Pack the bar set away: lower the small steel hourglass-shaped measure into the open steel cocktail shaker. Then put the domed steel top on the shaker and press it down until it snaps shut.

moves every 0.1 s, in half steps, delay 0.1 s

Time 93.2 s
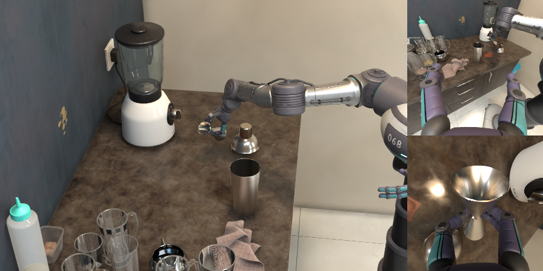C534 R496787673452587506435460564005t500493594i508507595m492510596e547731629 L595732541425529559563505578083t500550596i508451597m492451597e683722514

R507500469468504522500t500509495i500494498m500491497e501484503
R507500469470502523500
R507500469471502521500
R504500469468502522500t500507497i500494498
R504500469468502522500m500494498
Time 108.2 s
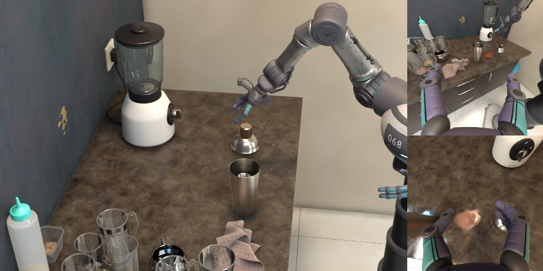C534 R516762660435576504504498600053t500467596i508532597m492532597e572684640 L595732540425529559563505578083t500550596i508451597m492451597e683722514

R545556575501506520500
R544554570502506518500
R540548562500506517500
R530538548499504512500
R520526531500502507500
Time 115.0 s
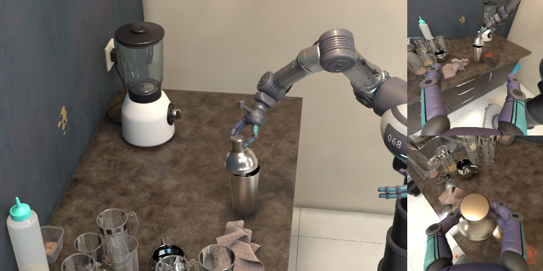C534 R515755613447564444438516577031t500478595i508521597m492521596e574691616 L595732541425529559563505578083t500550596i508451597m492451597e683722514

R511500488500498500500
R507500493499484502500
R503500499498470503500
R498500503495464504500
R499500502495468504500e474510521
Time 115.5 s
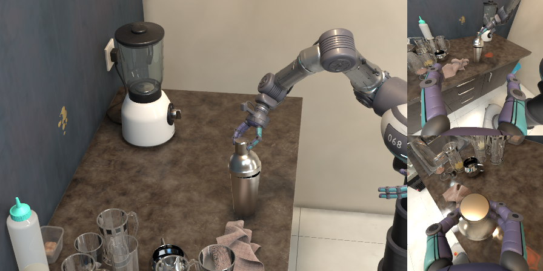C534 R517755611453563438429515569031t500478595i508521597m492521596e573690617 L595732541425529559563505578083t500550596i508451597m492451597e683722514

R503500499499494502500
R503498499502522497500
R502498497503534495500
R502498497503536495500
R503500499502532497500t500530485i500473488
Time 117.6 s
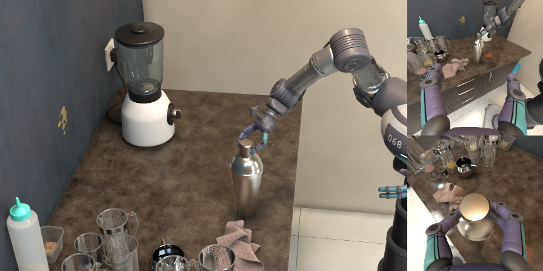C534 R520755608441564451437501578031t500478595i508521597m492521596e580689612 L595732541425529559563505578083t500550596i508451597m492451597e683722514

R494490505495490497500
R489492512492480494500
R486494517490478493500
R486494517488478492500
R487494515488476492500
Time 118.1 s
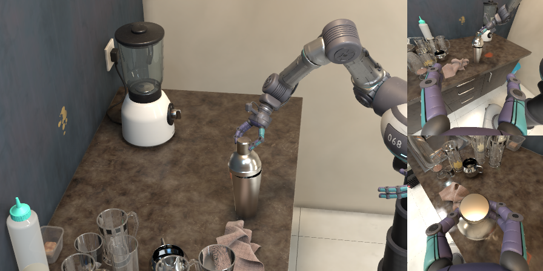C534 R518754610449564442429507570031t500478595i508521597m492521596e575686621 L595732541425529559563505578083t500550596i508451597m492451597e683722514

R488496514490478493500
R490504510493488495500
R498510503
R505510496
R508504491
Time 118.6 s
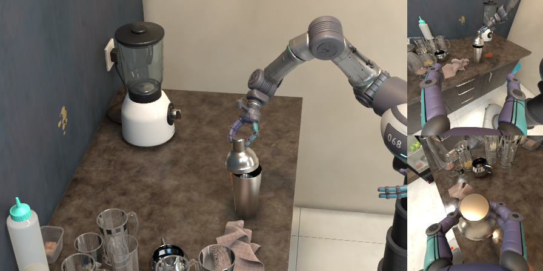C534 R515754613462561431420516558031t500478595i508521597m492521596e569688629 L595732541425529559563505578083t500550596i508451597m492451597e683722514

R511502488
R511500488500496500500
R507498493499484502500
R501498498497470505500
R499500502497464505500
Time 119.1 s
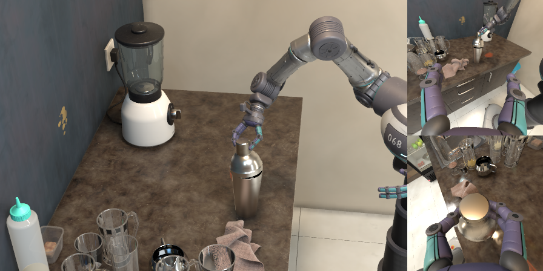C534 R518755610465561429417516554031t500478595i508521597m492521596e569688628 L595732541425529559563505578083t500550596i508451597m492451597e683722514

R499502502496468502500
R500500500498494499500e495506497
R503500499501522498500
R504498498504534498500
R504498498505536496500
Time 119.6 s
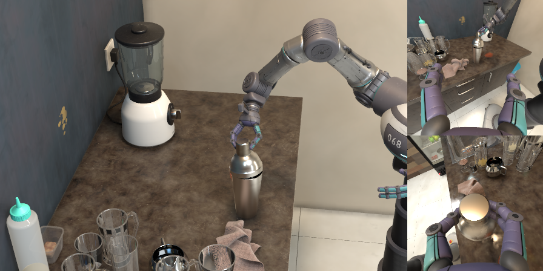C534 R517755610473559424411515543031t500478595i508521597m492521596e566690630 L595732541425529559563505578083t500550596i508451597m492451597e683722514

R503500499503532495500
R503500499502524497500
R500500500500504500500
R500500500499488502500
R505500496505488506500
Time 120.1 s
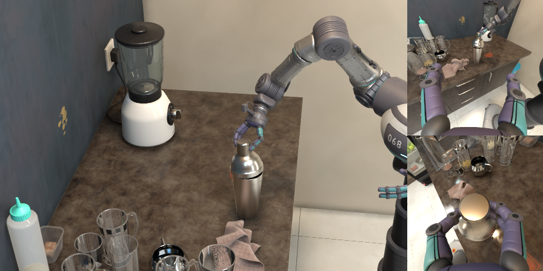C534 R518755610459562433423516562031t500478595i508521597m492521596e571687626 L595732541425529559563505578083t500550596i508451597m492451597e683722514

R508498491511494512500
R510498490511498512500
R508500491509500508500
R506504495507500505500
R505508496507500505500
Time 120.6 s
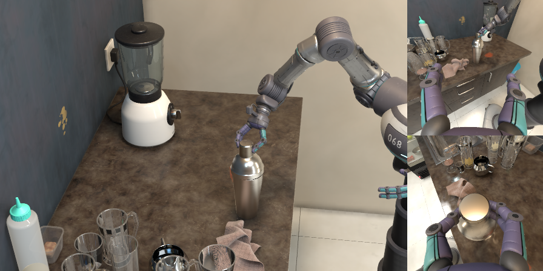C534 R520755608457563435419505558031t500478595i508521597m492521596e573687624 L595732541425529559563505578083t500550596i508451597m492451597e683722514

hold
hold
R501506498500500500500
hold
hold
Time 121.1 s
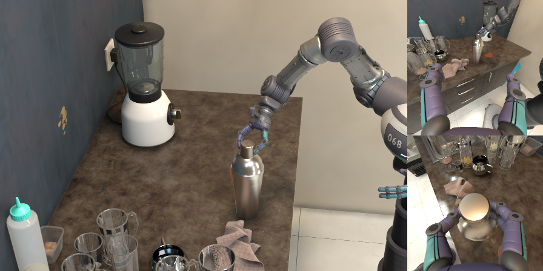C534 R520755608455564437419501559031t500478595i508521597m492521596e574686622 L595732541425529559563505578083t500550596i508451597m492451597e683722514

R500498500
R499492502499502497500
R495490504496510495500e506498495
R490490508494518491500
R488494511491522489500
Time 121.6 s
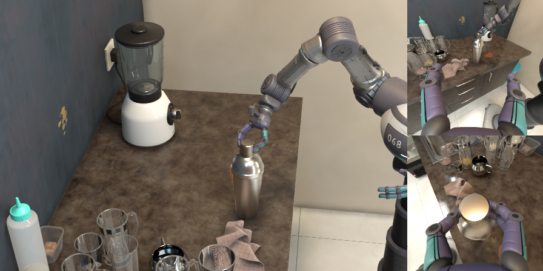C534 R520754608454564438421502561031t500478595i508521597m492521596e575686622 L595732541425529559563505578083t500550596i508451597m492451597e683722514

R486494513491524489500
R486494513492524490500
R489496512494522491500
R493504507495514494500
R499510502
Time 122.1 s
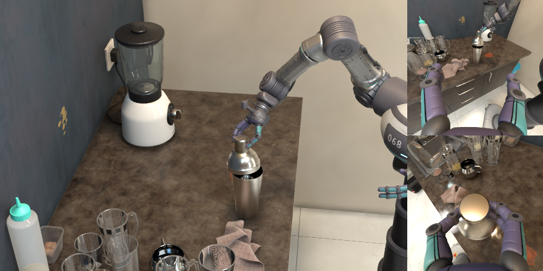C534 R516753611448565444436514576031t500478595i508521597m492521596e576685623 L595732541425529559563505578083t500550596i508451597m492451597e683722514

R505510496
R510504492
R512500489
R511500488500496500500
R506500495499484502500
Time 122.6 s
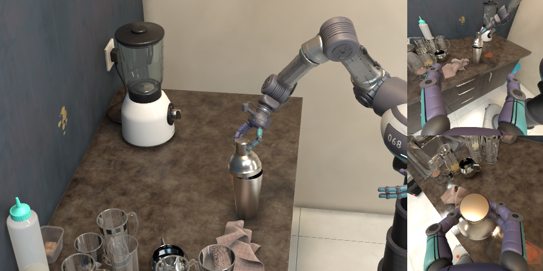C534 R517755610448565444438516577031t500478595i508521597m492521596e576686622 L595732541425529559563505578083t500550596i508451597m492451597e683722514

R501500498498472503500
R499500502495464504500
R499500502495468504500
R500500500499494502500
R503500499502522497500e519496476
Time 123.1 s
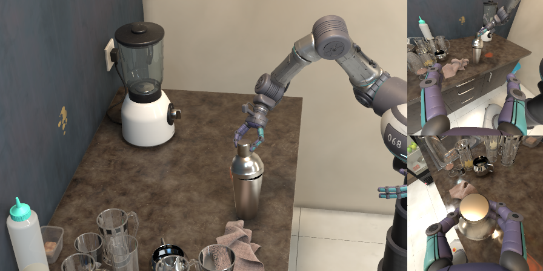C534 R518755609461562432421516560031t500478595i508521597m492521596e571687627 L595732541425529559563505578083t500550596i508451597m492451597e683722514

R504498498503534495500
R504498498505536496500
R503498499504532498500
R503500499502524497500
R501500498501504498500
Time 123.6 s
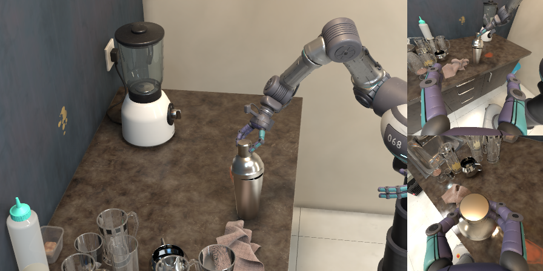C534 R519755609446565446440516578031t500478595i508521597m492521596e577686620 L595732541425529559563505578083t500550596i508451597m492451597e683722514

R500500500499488502500
R504500498504488508500
R510500492511494512500
R510500490512498511500
R507500493509500508500
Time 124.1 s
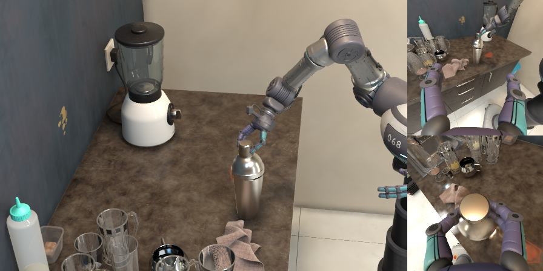C534 R520755608445565447437510577031t500478595i508521597m492521596e579686618 L595732541425530559563505578083t500550596i508451597m492451597e683722514

R506504495505500506500
R506506495505500506500
R505506496
R501506498t500530486i500473487m500474489
hold
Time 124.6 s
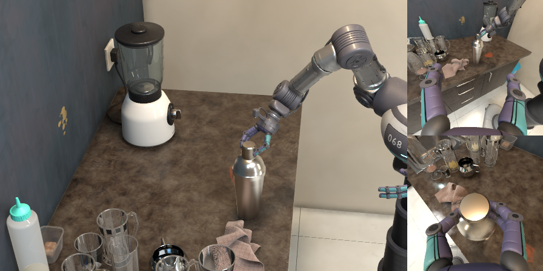C534 R521755606441564451437501578031t500478595i508521597m492521596e581687614 L596732541425529559563505578083t500550596i508451597m492451597e683722514

hold
R500498500
R497490501
R490488508495492494500
R484488516488486489500
R480490522485484487500
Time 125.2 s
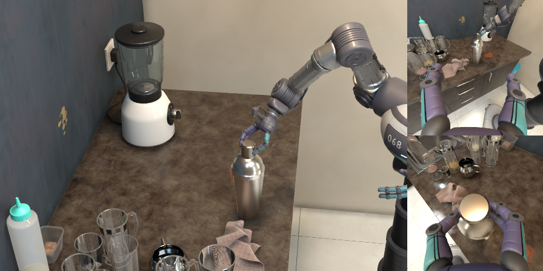C534 R520754607443565449435503576031t500478595i508520596m492521596e581686617 L595732540425529559563505578083t500550596i508451597m492451597e683722514

R480494522486484488500
R488504514490490493500
R498510503497496498500
R505508496
R508504491
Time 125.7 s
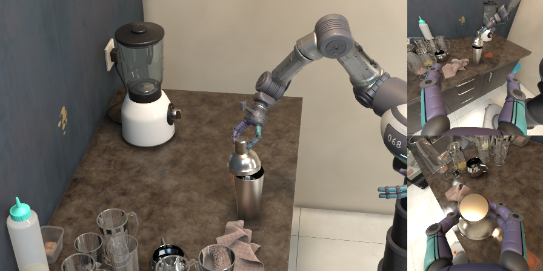C534 R517754611455563437428516568031t500478595i508520596m492521596e573686627 L595732541425529559563505578083t500550596i508451597m492451597e683722514

R510502490
R512500489500498500500
R507500493499484502500
R501500498495470504500
R499500502495464504500e472514519
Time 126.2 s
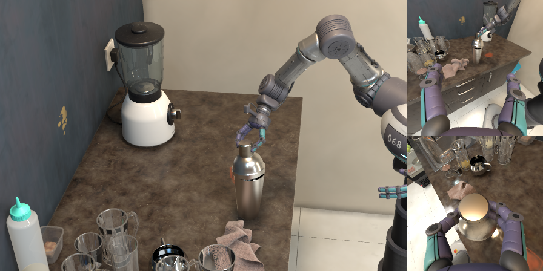C534 R519755608457563435425516564031t500478595i508520596m492521596e573686626 L595732540425529559563505578083t500550596i508451597m492451597e683722514

R499500502497470505500
R500500500499494502500
R503500499502522497500
R504498498503534495500
R504498498503536495500
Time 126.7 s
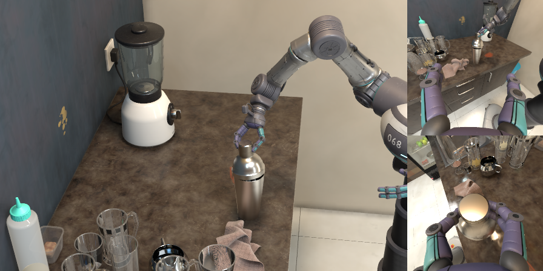C534 R519755608464561429418516555031t500478596i508520596m492520596e570687628 L595732541425530559563505578083t500550596i508451597m492451597e683722514

R503500499504532498500
R503500499504524498500
R501498498501504498500
R501500498499488502500
R504500498504488508500
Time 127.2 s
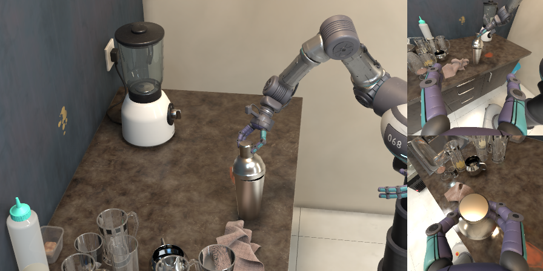C534 R520755608452564440432516572031t500478596i508520596m492520596e575685624 L595732540425529559563505578083t500550596i508451597m492451597e683722514

R509500494511494512500
R511498491511498512500
R508500491509500508500
R506504495505500506500
R505506496505500506500
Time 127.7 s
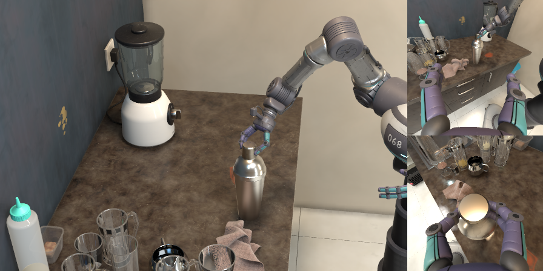C534 R521755606449564442427505569031t500478596i508520596m492520596e577685621 L595732541425529559563505578083t500550596i508451597m492451597e683722514

R504504498
R501502498
hold
hold
R499504502
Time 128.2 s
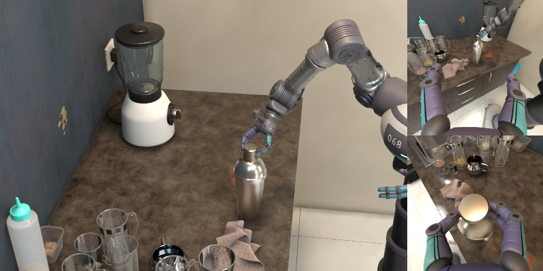C534 R522756606448564444427501569031t500478596i508520596m492520596e578686619 L595732541425529559563505578083t500550596i508451597m492451597e683722514

R499510502502500501500
R499512502
R499510502
R501514503
R499516502
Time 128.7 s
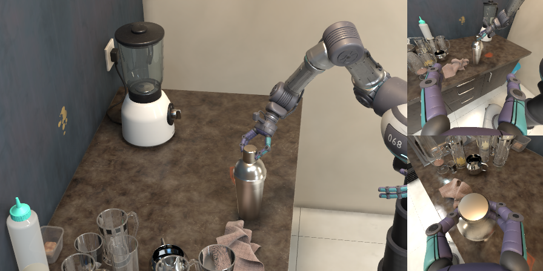C534 R522758606447564444427500569031t500478595i508520596m492520596e577687618 L596732540425529559563505578083t500550596i508451597m492451597e683722514

R500516500t500532483i500475490m500476491
hold
hold
hold
R499504502
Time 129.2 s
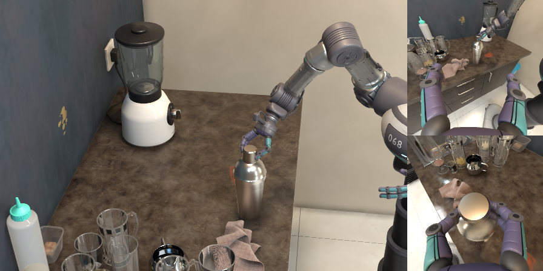C534 R522758606447563444427500569031t500478595i508521596m492521596e576687618 L596732541425529559563505578083t500550596i508451597m492451597e683722514

R499496502
R499490502
R500484500
R500486500
hold
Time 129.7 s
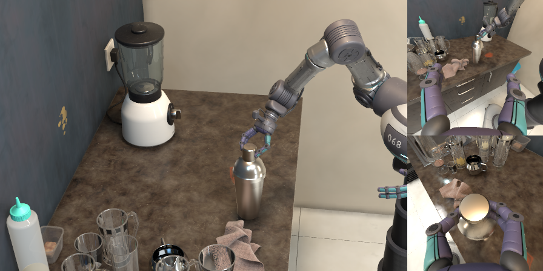C534 R522756606447564444427500569031t500479595i508521596m492521596e578686619 L595732541425529559563505578083t500550596i508451597m492451597e683722514

hold
hold
R502502501
R502506501
R500510500
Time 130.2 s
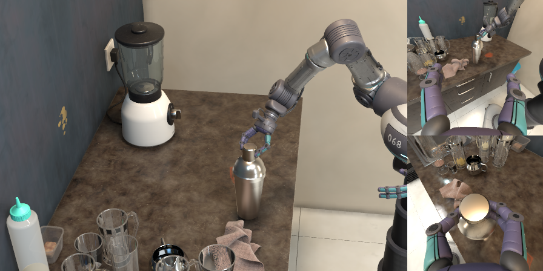C534 R521756606447564444427500569031t500479595i508521596m492521596e578686619 L595732541425529559563505578083t500550596i508451597m492451597e683722514

R500510500t500524490i500480494m500480494
R502504501t500509498i500493499m500493499
Rt500499500i500501500m500500501
Rm500501500
hold
Rt500500499i500501500m500501500
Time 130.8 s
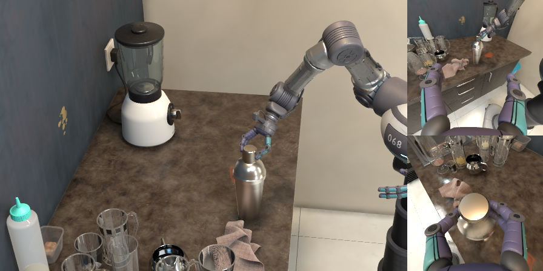C534 R522758606447564444427500569035t500476595i508523597m492523597e577687618 L595732541425529559563505578083t500550596i508451597m492451597e683722514

Rt500498500i500503500m500503500
Rt500494500i500507500m500506500
Rt500490501i500510500m500509500
Rt500489501i500511500m500511500
Rt500488500i500512500m500512500
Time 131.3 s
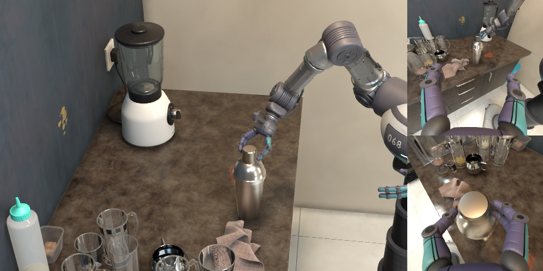C534 R522758606447564444427500569050t500469596i508530597m492529597e577687618 L595732541425529559563505578083t500550596i508451597m492451597e683722514

Rt500489500i500512500m500512500
Rt500488500i500512500m500512500
Ri500510500m500511500
Rt500493500
hold
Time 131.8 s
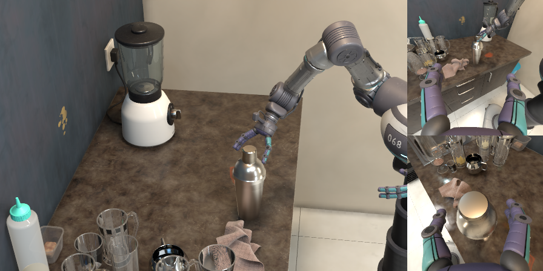C534 R522758606447564444427500569083t500453596i508548597m492548597e577687618 L595732541425529559563505578083t500550596i508451597m492451597e683722514

hold
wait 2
R502498501
R503494502
R504478505e517490500
R507460507
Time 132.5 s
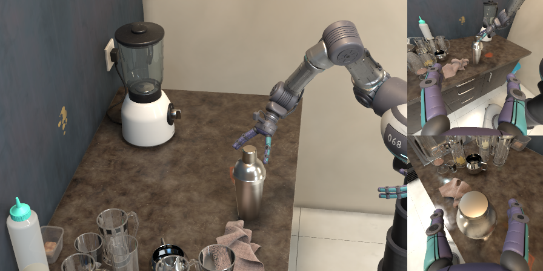C534 R522758606447564444427500569083t500450596i508549597m492550597e577687619 L595732541425529559563505578083t500550596i508451597m492451597e683722514

R509450508
R509444508
R507436507
R505432506
R503444502
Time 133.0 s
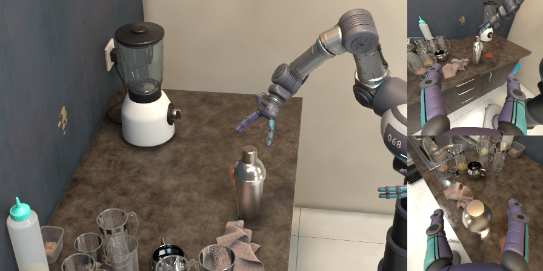C534 R524744608447564444427500569083t500450596i508549597m492550597e587680622 L595732541425529559563505578083t500550596i508451597m492451597e683722514

R501462503
R501480503
hold
hold
hold
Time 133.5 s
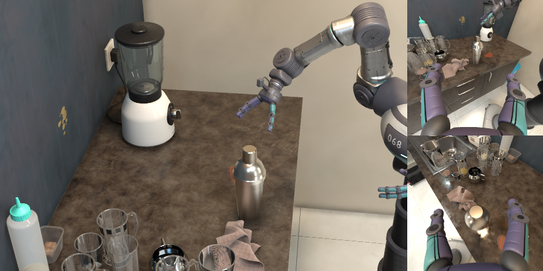C534 R524735609447564444427500569083t500450596i508549597m492550597e593678624 L595732541425529559563505578083t500550596i508451597m492451597e683722514

hold
hold
hold
hold
hold
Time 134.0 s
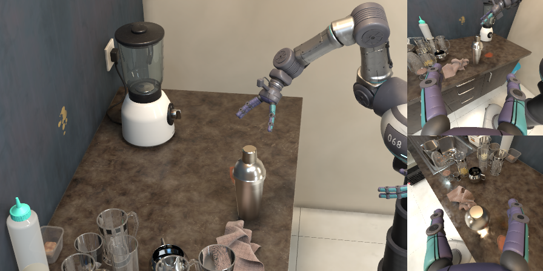C534 R524735609447564444427500569083t500450596i508549597m492550597e593678624 L595732541425529559563505578083t500550596i508451597m492451597e683722514

hold
hold
hold
hold
hold
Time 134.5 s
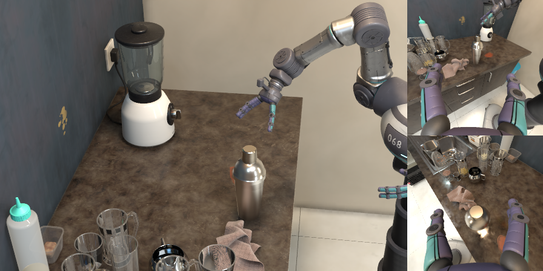C534 R524735609447564444427500569083t500450596i508549597m492550597e593678624 L595732541425529559563505578083t500550596i508451597m492451597e683722514

done
